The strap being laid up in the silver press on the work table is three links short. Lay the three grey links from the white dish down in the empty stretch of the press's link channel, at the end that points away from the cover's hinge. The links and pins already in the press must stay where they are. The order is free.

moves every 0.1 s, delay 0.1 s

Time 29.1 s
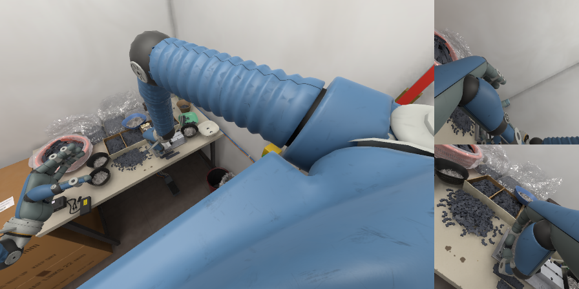C550 R408701401494600505429492570001t529556676i532594678m511571605r481568593e469540338 L366634333574487566567503425154t526517696i537333699m507332700r478331694e345548236

R519474502501505501500m500500509r500499508e511478511
R521474503501505502500m500500508r500499508e513479513
R520476503501505501500m500499505r500499506e511481510
R516481503500504501500m499500504e508487507
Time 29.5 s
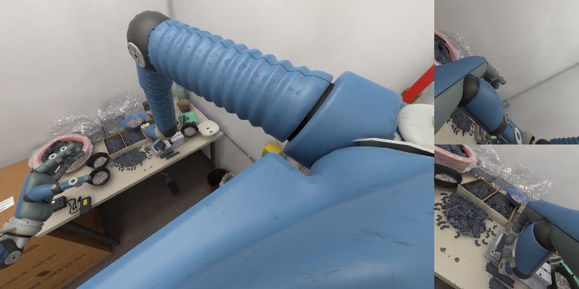C550 R413693402493599508432490572001t529556676i532595679m511570615r481566602e471531340 L367634333574487566566503425154t526517696i537333699m507332700r478331694e345548236

R510488501m499500503r500499502e505493504
Re503501504
Ri500499500r500500501
R502498500500500500500
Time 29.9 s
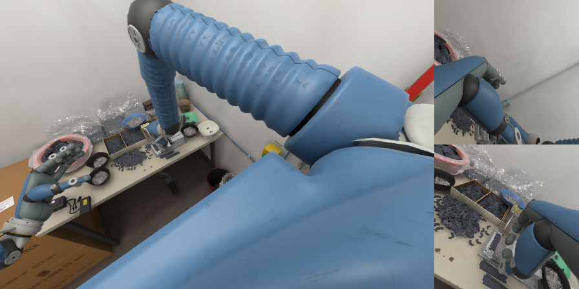C550 R416689403493599508435489575001t529556676i532595679m510569619r482564606e473526341 L366634333574487566567503425154t526517696i537333699m507332700r478331694e345548236

hold
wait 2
Ri500501500
Rt520508502i499512506m500501509r500499502
Rt555532496i498560513m498518550r500499525
